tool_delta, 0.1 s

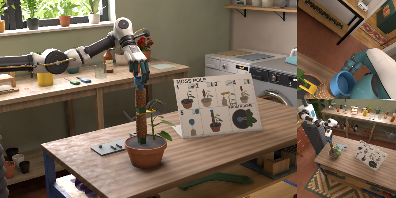R -43 407 1712, 1 100 -1, 50 -2 -87, 43, tips 15 16 124, 24 74 125, 6 75 125, -10 41 56, -22 42 51. Base. Camera 1636, -1 28 96, 100 2 0

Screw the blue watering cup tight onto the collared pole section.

R499500500501499474507t500496500i500505500m500505500r500499500l500500501 B500500500
